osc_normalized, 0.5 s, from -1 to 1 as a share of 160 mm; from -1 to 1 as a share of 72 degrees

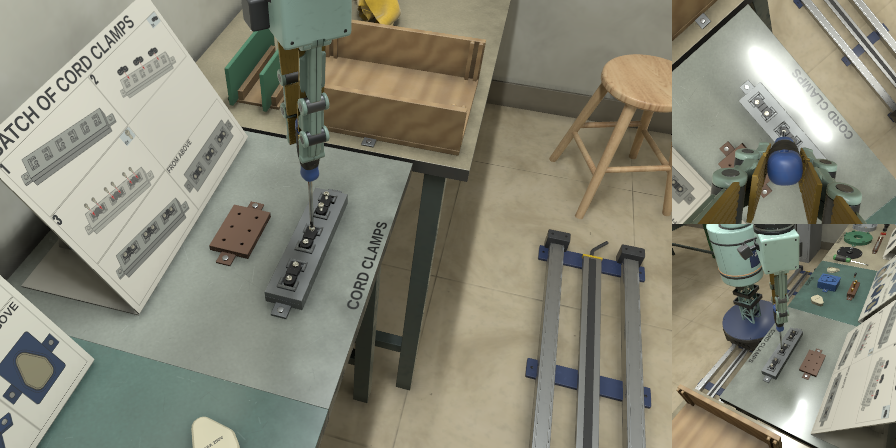R 629 -599 213, -1 0 -100, -66 75 0, 32. Camera 394 28 726, 21 -67 -71, -96 -29 0

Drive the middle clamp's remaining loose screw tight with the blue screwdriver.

[0.013, -0.023, -0.001, -0.003, -0.004, -0.605, 1.00]
